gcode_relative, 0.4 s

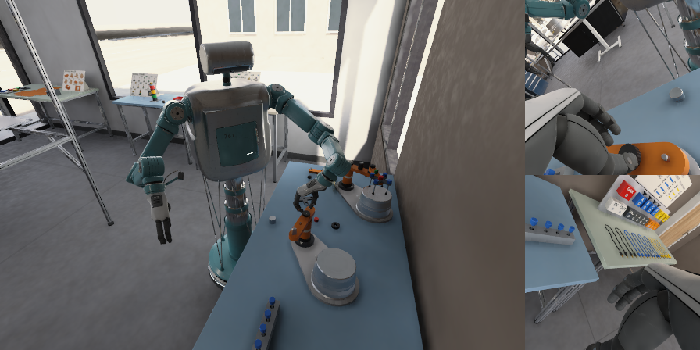R 450 -395 253, 0 0 -100, 98 -20 0, 59, tips 15 10 124, 21 84 125, 4 84 126. L 505 124 196, 0 1 -100, 38 93 0, 29, tips 21 -24 124, 21 -71 126, 3 -65 125. Base. Camera 1155 -378 852, -77 37 -53, 45 89 -3

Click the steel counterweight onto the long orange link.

T1 G91 G1 X0.0 Y0.0 Z0.0 A0.0 B0.0 C0.0 S59.1
T2 G91 G1 X-58.2 Y-19.6 Z1.4 A1.5 B4.9 C25.3 S54.3
T2 M100 (thumb) -3.6 8.2 0.0
T2 M100 (index) 0.0 -7.6 0.0
T2 M100 (middle) 0.6 -10.1 0.0
